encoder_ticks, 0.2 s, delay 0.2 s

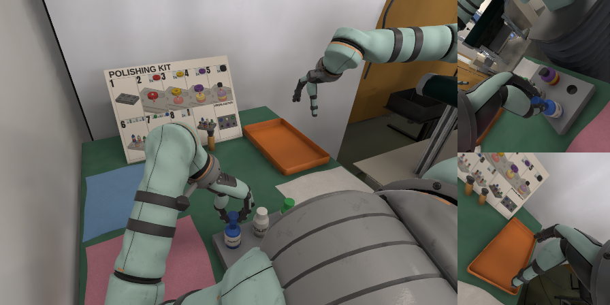R joints 96 45 -77 96 -146 90 -130, 576 -61 210, 0 0 -100, 100 0 0, 81, tips 13 -10 103, 18 89 104, 3 90 105. L joints 17 41 4 127 138 -135 2, 327 232 119, 0 -1 -100, 12 99 -1, 14, tips 13 -26 104, 18 -50 105, 4 -53 105. Torso joints 240. Base. Camera -11 349 532, 78 -25 -58, -30 -95 0
3139,2560,1169,3139,382,3070,569,81,13,-10,103,18,89,104,3,90,105,2242,2514,2088,3496,3623,515,2066,14,13,-26,104,18,-50,105,4,-53,105,240,0,0,2048

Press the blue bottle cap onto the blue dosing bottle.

3139,2561,1169,3139,381,3070,569,81,13,-10,103,18,89,104,3,90,105,2234,2506,2095,3498,3615,512,2056,1,15,-48,95,17,-39,100,4,-42,100,240,0,0,2048
